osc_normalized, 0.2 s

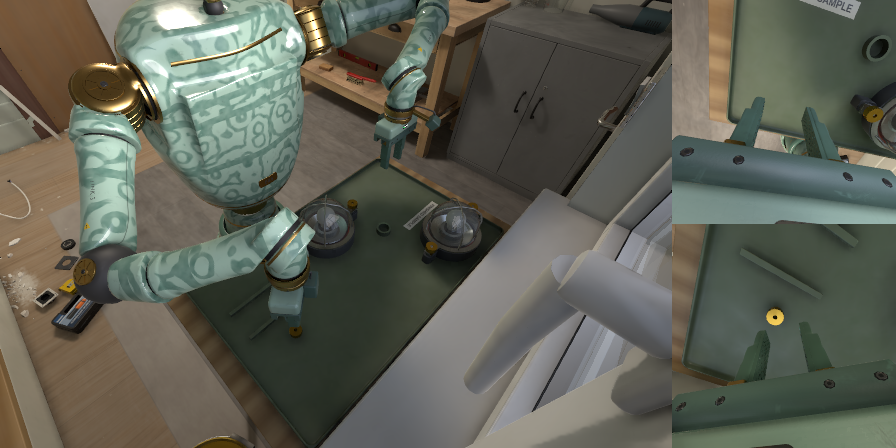R 502 -201 81, 0 0 -100, -65 76 0, 36. L 370 242 117, 0 0 -100, 3 -100 0, 45. Base. Camera 758 -354 649, -47 47 -75, 71 70 0

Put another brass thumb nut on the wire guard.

[0.029, -0.059, -0.008, 0.011, 0.006, 0.094, 0.34, 0.000, 0.000, 0.000, 0.000, 0.000, 0.000, 0.18, 0.000, 0.000, 0.000]
